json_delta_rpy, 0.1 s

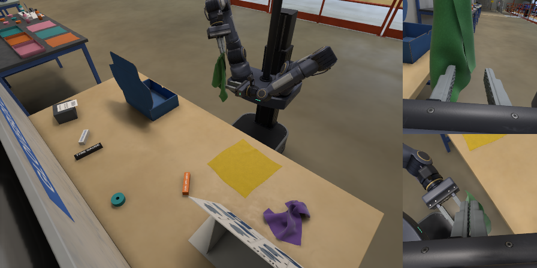R 428 -56 1150, 31 48 -82, 84 -54 0, 2. L 391 -31 934, 1 -100 -8, -100 -1 0, 40. Base. Camera 1354 618 1675, -52 -49 -70, -64 77 -6

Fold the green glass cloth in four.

{"right": {"grip": 0.00}, "left": {"position": {"x": 0.0, "y": -2.8, "z": 0.1}}}
